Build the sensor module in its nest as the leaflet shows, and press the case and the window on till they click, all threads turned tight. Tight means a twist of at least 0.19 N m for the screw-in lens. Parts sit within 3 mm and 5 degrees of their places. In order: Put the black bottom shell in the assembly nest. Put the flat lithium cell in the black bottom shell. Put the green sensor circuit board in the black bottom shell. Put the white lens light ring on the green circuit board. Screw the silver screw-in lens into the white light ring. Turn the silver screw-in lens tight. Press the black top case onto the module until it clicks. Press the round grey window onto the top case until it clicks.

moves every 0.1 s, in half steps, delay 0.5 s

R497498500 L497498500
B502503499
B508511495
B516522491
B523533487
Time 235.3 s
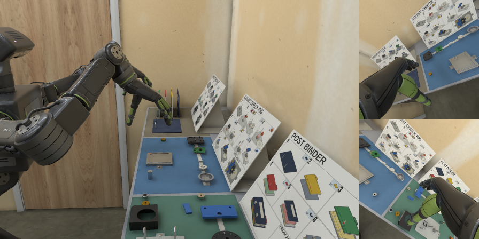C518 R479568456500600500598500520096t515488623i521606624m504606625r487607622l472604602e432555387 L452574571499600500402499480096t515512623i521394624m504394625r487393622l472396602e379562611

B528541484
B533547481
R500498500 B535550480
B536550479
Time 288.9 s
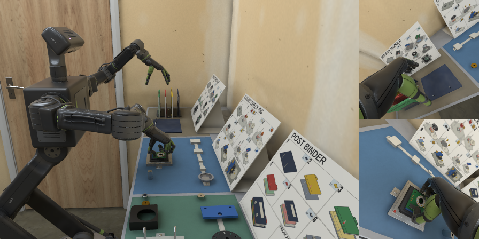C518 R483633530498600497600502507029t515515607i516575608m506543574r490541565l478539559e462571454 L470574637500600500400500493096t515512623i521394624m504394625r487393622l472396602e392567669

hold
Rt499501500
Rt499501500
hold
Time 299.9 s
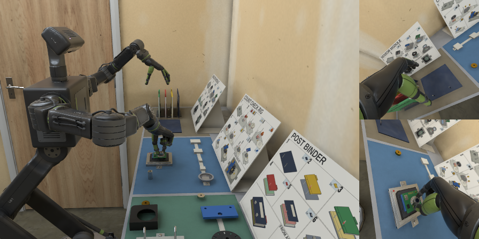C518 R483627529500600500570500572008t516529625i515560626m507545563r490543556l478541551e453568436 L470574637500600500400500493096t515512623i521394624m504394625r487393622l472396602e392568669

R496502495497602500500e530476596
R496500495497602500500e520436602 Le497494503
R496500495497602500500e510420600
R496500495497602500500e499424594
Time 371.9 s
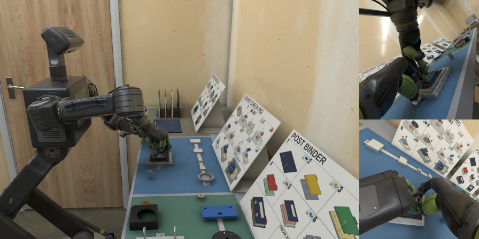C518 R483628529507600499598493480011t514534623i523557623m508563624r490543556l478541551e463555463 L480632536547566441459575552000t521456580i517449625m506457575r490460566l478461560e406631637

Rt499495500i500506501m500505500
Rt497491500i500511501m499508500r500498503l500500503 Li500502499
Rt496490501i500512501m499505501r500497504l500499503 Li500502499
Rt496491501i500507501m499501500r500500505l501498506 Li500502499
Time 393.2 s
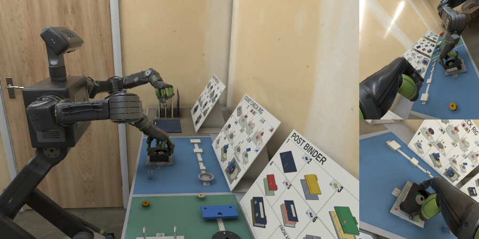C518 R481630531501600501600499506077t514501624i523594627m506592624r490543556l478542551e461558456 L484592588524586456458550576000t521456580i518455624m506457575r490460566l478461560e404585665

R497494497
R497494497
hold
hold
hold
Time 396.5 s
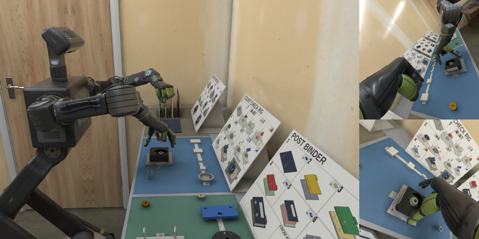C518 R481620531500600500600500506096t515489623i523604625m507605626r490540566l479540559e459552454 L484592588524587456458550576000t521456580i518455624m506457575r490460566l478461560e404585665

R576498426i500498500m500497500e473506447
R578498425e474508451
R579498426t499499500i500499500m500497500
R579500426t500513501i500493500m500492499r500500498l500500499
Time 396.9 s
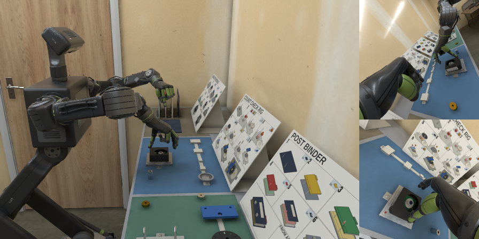C518 R486620526500600500600500506086t515495625i523595626m507597626r490540566l479540559e458553451 L484592588524587456458550576000t521456580i518455624m506457575r490460566l478461560e404585665

R579500426t500503500i500499500m500501500r500500501l500499501
R577500427t500499499m500503500r500500501
R573504429t500497498l500500501
R567512437t500508501i500495500m500495500r500500499l500501499
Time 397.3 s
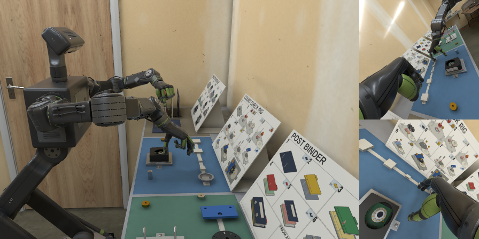C518 R503620511500600500600500506081t515497625i523593626m506592626r490540566l479540559e453554439 L484592588524587456458550576000t521456580i518455624m506457575r490460566l478461560e404585665

R543530458t500501500i500501500m499500500r499500500l500500499
R518540481499498498500m500501500r499500500
R502528496m500503500r500500501l500500501
hold
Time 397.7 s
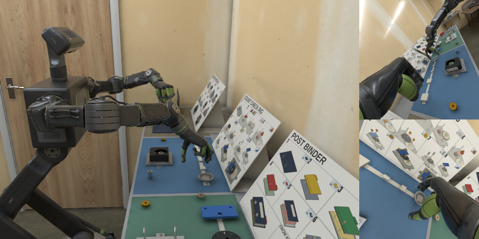C518 R521620495499600500600501506076t515500625i523591626m507592625r490540566l479539560e449558433 L484592588524587456458550576000t521456580i518455624m506457575r490460566l478461560e404585665

hold
hold
R499498498
hold
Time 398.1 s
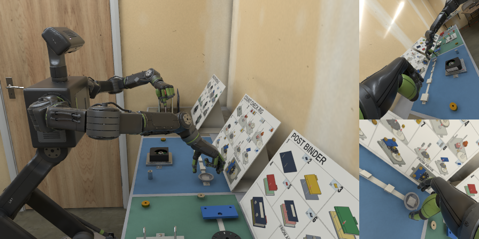C518 R529627487499600500600501507075t515502625i523592626m506591625r489540566l478539559e450562433 L484592588524587456458550576000t521456580i518455624m506457575r490460566l478461560e404585665

R498506501
R498518504
R498524504
R497524503
R498516501
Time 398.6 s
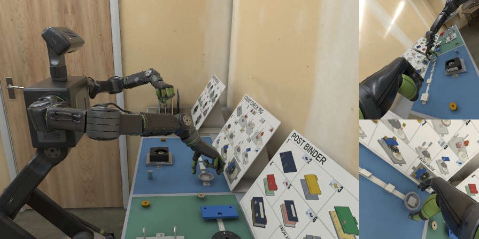C518 R529627487500600499600500507076t515501625i523592626m506592625r490540567l478539560e450562433 L484592588524587456458550576000t521456580i518455624m506457575r490460566l478461560e404585665

R497506500
hold
hold
R499498498
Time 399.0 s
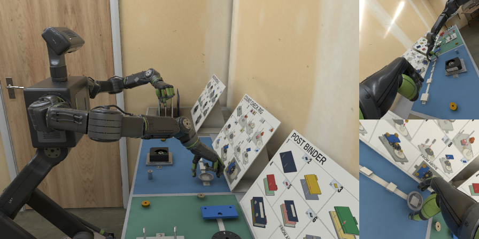C518 R529632488500600499600500507076t515501625i523592626m506592625r490540567l478539560e451564434 L484592588524587456458550576000t521456580i518455624m506457575r490460566l478461560e404585665

Rt500503500i500497500m500495500
hold
Rt500503500i500497500m500495500
Rt500503500i500497500m500495500
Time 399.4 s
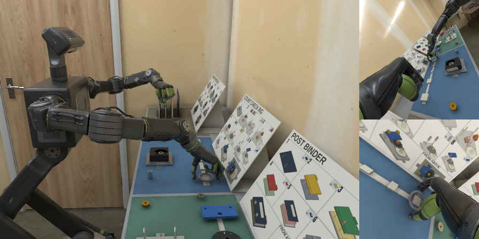C518 R529633489500600499600500507076t515501625i523592626m506592625r490540567l478539560e451565434 L484592588524587456458550576000t521456580i518455624m506457575r490460566l478461560e404585665

Rt500503500i500497500m500495500
Rt500503500i500497500m500495500
Rt500503500i500497500m500495500
Rt500503500i500496500m500495500
Rt500503500m500495500
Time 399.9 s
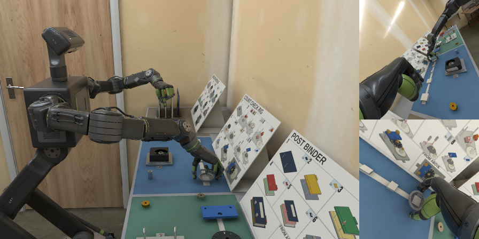C518 R529633488500600500600500507069t515504625i523589626m506587625r490540567l478539560e451565434 L484592588524587456458550576000t521456580i518455624m506457575r490460566l478461560e404585665

Rt500503500i500496500m500495500
Rt500499500i500496500m500500499
Ri500496500
Ri500495500m500501500
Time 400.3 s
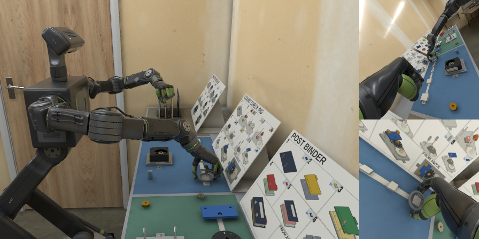C518 R529633488500600499600500507060t515508625i523585626m506580626r490540567l478539560e451565434 L484592588524587456458550576000t521456580i518455624m506457575r490460566l478461560e404585665

Ri500495500
Ri500494500
Rt500504500i500499500m500498500r500500499l501500499
Rt500509500i500498499m500496499r500500497l501500497
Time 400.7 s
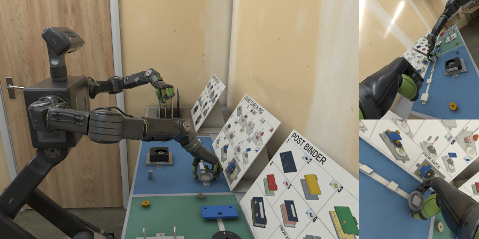C518 R529633488500600499600500507057t515508625i523580626m506578625r490540567l478539560e451565434 L484592588524587456458550576000t521456580i518455624m506457575r490460566l478461560e404585665

hold
Rt501508499i500495499m500497499r500500497l500500497
Rr500500497l500500498
Rr500500497l500500498
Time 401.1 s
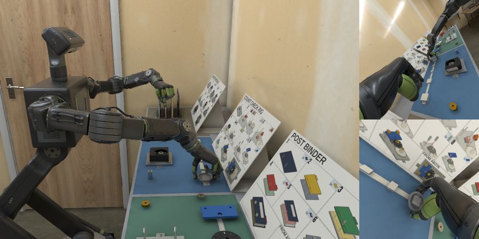C518 R529633488500600499600500507056t515506625i523576626m506579626r490540567l478539560e451565434 L484592588524587456458550576000t521456580i518455624m506457575r490460566l478461560e404585665

Rt500507500r500500497l501501498
hold
Rr500501498l500501498
hold
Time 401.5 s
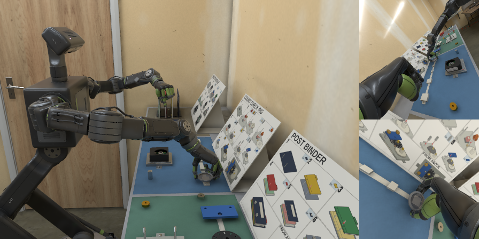C518 R529633488500600499600500507053t515509624i524577625m506577625r490540563l479539556e451565434 L484592588524587456458550576000t521456580i518455624m506457575r490460566l478461560e404585665

hold
R499486498r500501499l500501499
R499470498e498482501
R497446503e493470498
R489434509t501508500r499501499 Le498496501
R465442527
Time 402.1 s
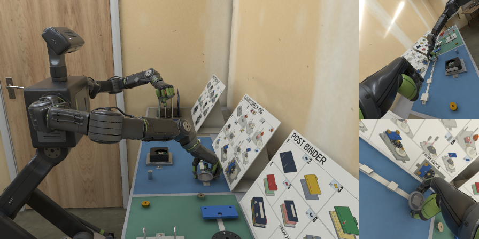C518 R529633488500600499600500507053t515508624i524576625m506577625r490541559l479541553e451565434 L484592588524587456458550576000t521456580i518455624m506457575r490460566l478461560e404585665

R440464550
R423484564
R418492571
R417498572501500502500
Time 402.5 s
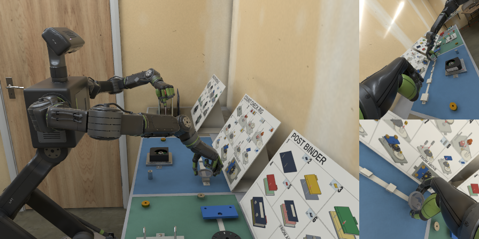C518 R529628489500600500600500507053t515508624i524576625m506577625r490541558l478542552e451562434 L484592588524587456458550576000t521456580i518455624m506457575r490460566l478461560e404585665

R417498572
R417498572
R417498569
R417498569
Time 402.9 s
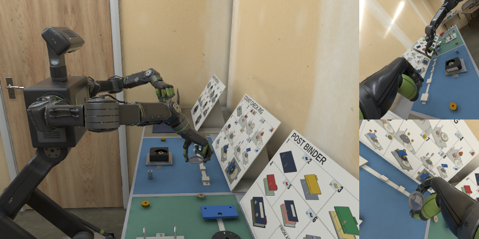C518 R518619498500600500600500507053t516509624i524576625m506577625r490542557l478542552e450556434 L484592588524587456458550576000t521456580i518455624m506457575r490460566l478461560e404584665

R423500564500500500500e526484560
R444512546
R468522525
R485518507
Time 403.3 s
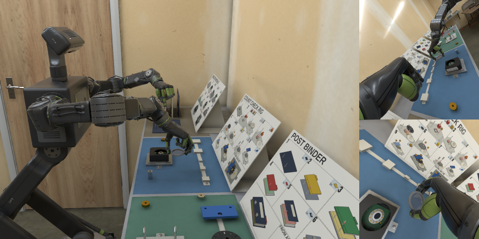C518 R500619514500600500600500507053t516509624i524576625m506577625r490542557l478542552e453554440 L484592588524587456458550576000t521456580i518455624m506457575r490460566l478461560e404584665

hold
hold
hold
R502504499498500501500
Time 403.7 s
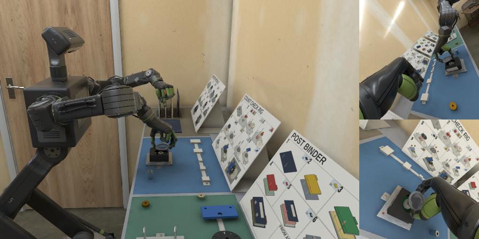C518 R484620528501600500600499507053t516509624i524576625m506577625r490542557l478542552e458552451 L484592588524587456458550576000t521456580i518455624m506457575r490460566l478461560e404584665

R504510499494500502500
hold
R500500497
hold
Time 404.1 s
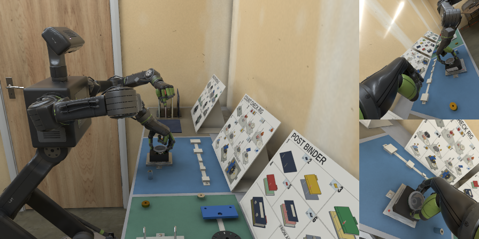C518 R483623529500600500600500507053t516509624i524576625m506577625r490542557l478542552e459553453 L484592588524587456458550576000t521456580i518455624m506457575r490460566l478461560e404584665

hold
R500504497
R500508497
hold
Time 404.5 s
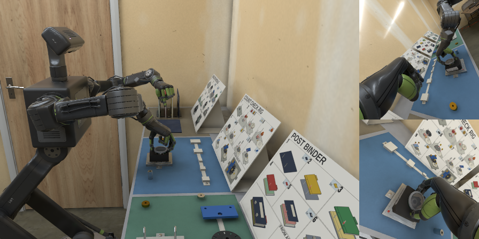C518 R483624529499600497600501507053t516508624i524576625m506577625r490542557l478542552e460553454 L484592588524587456458550576000t521456580i518455624m506457575r490460566l478461560e404584665

R497508497t500506500i499498500
Rt500502500i499500500m500499500
Rt500499500i500502500m500501500
Rt500497500i500504500m500503500
Rt500495500i501507501m500505500
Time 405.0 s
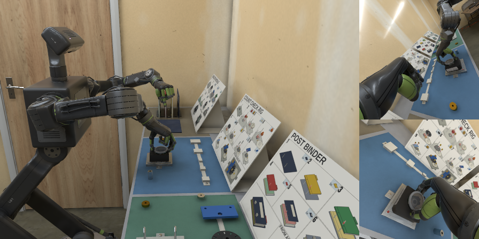C518 R484624529500600498600501507052t516508624i524575625m506577625r490542557l478542552e460554454 L484592588524587456458550576000t521456580i518455624m506457575r490460566l478461560e404584665

Rt500492500i500515501m500510500r500498503l500499502
Ri500518501r501497504l501498505
Ri500520500r500499506l500499503
Rt499500500i500506500r500500504l500500503
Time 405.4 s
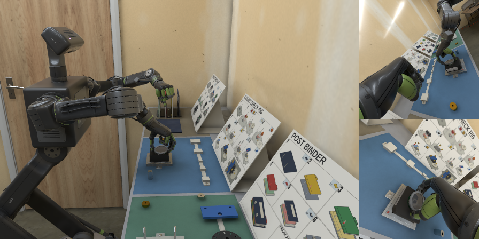C518 R484624529500600498600500507053t515508624i524574624m506577625r490542557l478542552e460554454 L484592588524587456458550576000t521456580i518455624m506457575r490460566l478461560e404584665

Rt500502500i500497500r500501503l500500502
Rt500503500r500500502
Rt500504500i500497500r500500502
R497500497l500500501
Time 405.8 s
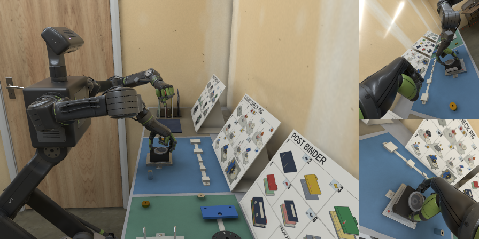C518 R484624529499600498600501507071t515500624i524586625m506587625r490540560l478540555e460554454 L484592588524587456458550576000t521456580i518455624m506457575r490460566l478461560e404584665

R497492497t499504500i500499500
R499484498t499504500
R499484498t500503500l501499501
Rt500502500
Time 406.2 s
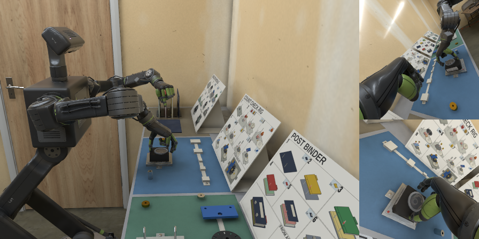C518 R484625529498600497600502507074t515500624i524590625m506588625r490540565l478540558e460554454 L484592588524587456458550576000t521456580i518455624m506457575r490460566l478461560e404584665

hold
Rt500507500i500493500m500494500
Rt500513500i500487500m500488500
Rt500513500i500488500m500488500
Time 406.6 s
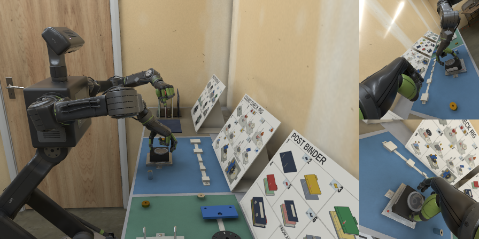C518 R484623529498600497600502507070t515503624i524589625m506588625r490540566l478540559e460553454 L484592588524587456458550576000t521456580i518455624m506457575r490460566l478461560e404584665

Rt500503500i500499500m500499500
Rt501506500i500498500m500498500r500501498l500500498
Rt500502500i500497500m500497500r500501500l500499500
Rt500499500i500499500m500500501r500500501l500500501
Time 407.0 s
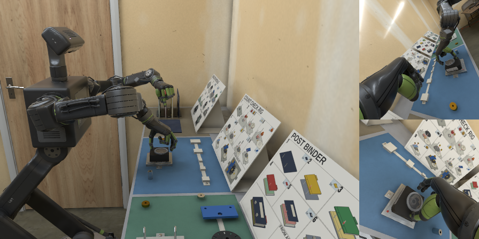C518 R484623528499600497600501507065t515506624i524587625m506587625r490540566l479539560e459553453 L484592588524587456458550576000t521456580i518455624m506457575r490460566l478461560e404584665

Rt500503500i500497500m500498500r500499500l501500500
Rt500499500i500501500m501500500r500499500l500501500
Rt500504500i500498500m500497499r500500499
Rt500499500i500500501m500499500r500500501l500500501
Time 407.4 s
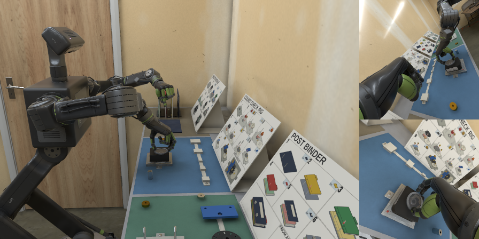C518 R484623529499600497600501507046t515517624i524578625m506578625r490540566l479539559e459553454 L484592588524587456458550576000t521456580i518455624m506457575r490460566l478461560e404584665

Rt500504500i500498500m500498500r500500499l501500500
Rt500499500i500499500m500499500r500500501
hold
R495502497503500497500
R492506497506500498500
R493512498
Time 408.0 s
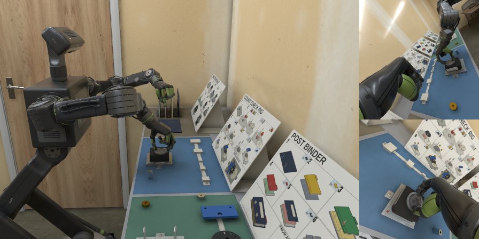C518 R484623529499600497600501507039t515520624i524574626m506574625r490540566l479539560e459553454 L484592588524587456458550576000t521456580i518455624m506457575r490460566l478461560e404584665

R494522500
R495528497m500500501
R495534497t501500501
hold
Rt502495502i500505500m500506502
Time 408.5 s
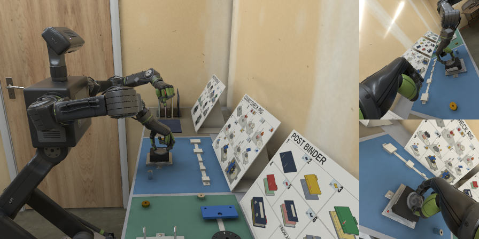C518 R483623529500600499600500507038t515520624i524573626m506574625r490540566l479539559e459553453 L484592588524587456458550576000t521456580i518455624m506457575r490460566l478461560e404584665

R496522495t502493502m501507502
R496508495t503492502
R496498495t503491501m501508502
R495488497t503490500m500508501
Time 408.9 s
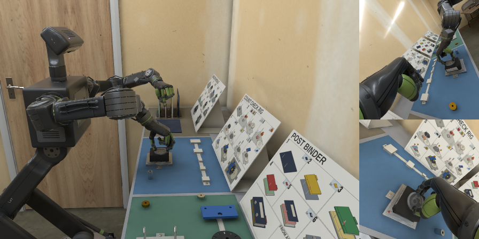C518 R483623529501600500600499507038t514520623i524573626m506573624r490540566l479539559e459554452 L484592588524586456458550576000t521456580i518455624m506457575r490460566l478461560e404584665

R497486497t500499499
Rt499502499m500499499
Rt498503500m500496500
Rt499502500m500496500
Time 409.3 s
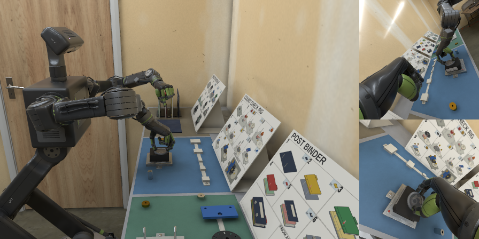C518 R483623529499600500600501507041t514520625i524578626m506575625r490540566l479539559e459554452 L484592588524587456458550576000t521456580i518455624m506457575r490460566l478461560e404584665

R497494497t499494500i500507500m500505500
R497476497t500482500i500519500m500518500
R496452493
R492432478m500510499
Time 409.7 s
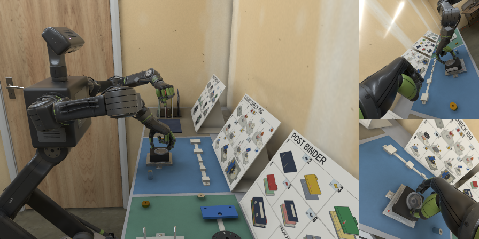C518 R483621529500600500600500507052t516513625i524578626m507582626r490540566l479539559e459553452 L484592588524587456458550576000t521456580i518455624m506457575r490460566l478461560e404584665

R484426461
R478432445
R474442433e448476431
R472448429e442484431
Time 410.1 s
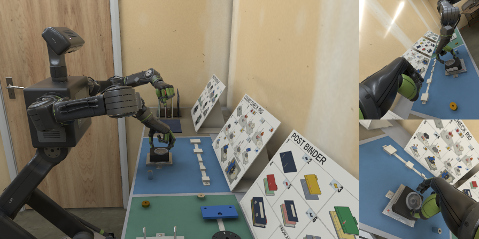C518 R483619528500600500600500507064t515507625i524587626m507587626r490540566l479539559e458552452 L484592588524587456458550576000t521456580i518455624m506457575r490460566l478461560e404584665

R475452434e445492437
R479464449
R487476466
R493488482
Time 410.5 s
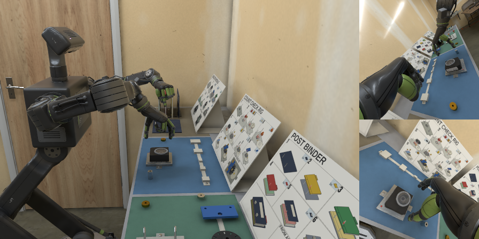C518 R480605521500600500600500507085t515497625i524597626m507597625r490540566l479539559e452545443 L484592588524586456458550576000t521456580i518455624m506457575r490460566l478461560e404584665

hold
hold
hold
hold
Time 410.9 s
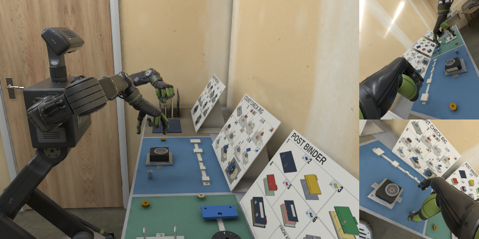C518 R475595507500600500600500507085t515497625i524597626m507597625r490540566l479539559e440543429 L484592588524587456458550576000t521456580i518455624m506457575r490460566l478461560e404584665

hold
hold
hold
hold
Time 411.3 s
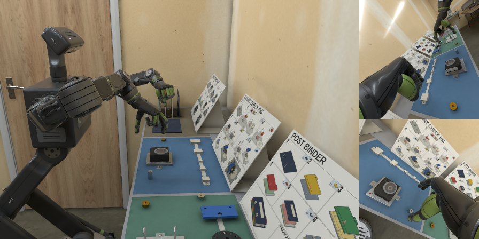C518 R474594505500600500600500507085t515497625i524597626m507597625r490540566l479539559e438543427 L484592588524587456458550576000t521456580i518455624m506457575r490460566l478461560e404585665

hold
hold
hold
hold
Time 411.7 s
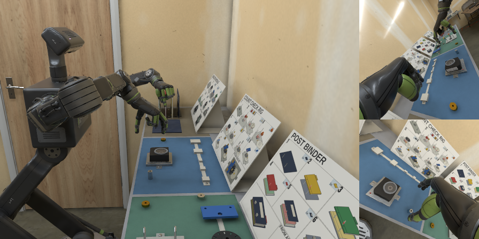C518 R474594505500600500600500507085t515497625i524597626m507597625r490540566l479539559e438543427 L484592588524587456458550576000t521456580i518455624m506457575r490460566l478461560e404584665

hold
hold
hold
hold
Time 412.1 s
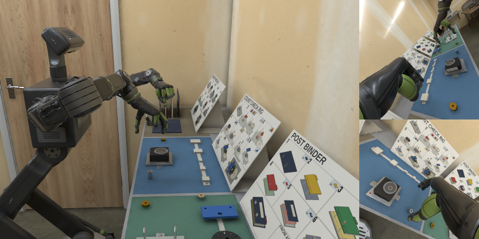C518 R474594505500600500600500507085t515497625i524597626m507597625r490540566l479539559e438543427 L484592588524587456458550576000t521456580i518455624m506457575r490460566l478461560e404584665

done
